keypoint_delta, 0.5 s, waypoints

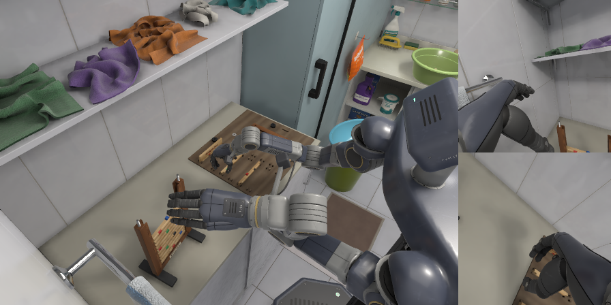R -26 911 828, -1 100 -2, -84 0 54, 38, tips 15 20 124, 23 73 126, 6 73 125, -10 40 66, -21 40 59. L -65 531 380, -55 71 44, 83 52 20, 96, tips 15 12 123, 21 -106 124, 4 -106 125, -13 -107 122, -28 -104 102. Base. Camera 1852, 0 70 71, 100 0 0

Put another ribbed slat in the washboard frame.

R573523596503501498497500505t499500500i500500500m500500500r500501499l500500499 L500500500500500499500500499 B500500500
